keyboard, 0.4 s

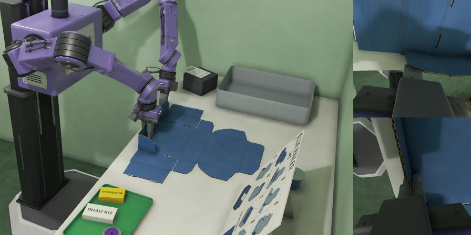R -48 891 1387, 4 99 11, 95 -1 -31, 7. L 1 881 1569, -8 97 -25, -30 -26 -92, 0. Base. Camera 1670, 3 51 86, 100 -7 0

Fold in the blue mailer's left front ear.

R> x7 L> d21 f1 s50
